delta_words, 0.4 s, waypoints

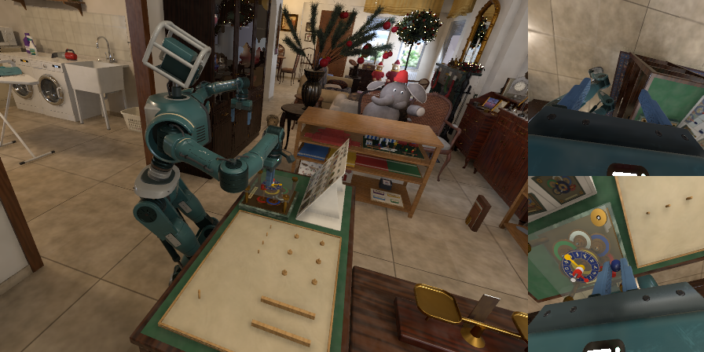R 72 557 989, 0 100 0, -39 0 -92, 17. L -91 474 1522, 0 100 0, 95 0 -31, 86. Base. Camera 714, 4 47 88, 100 -9 0

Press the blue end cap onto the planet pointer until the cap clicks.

R right 17 up 9 away 83 tipaway 0 close 17 L right 0 tipaway 0 B500500500
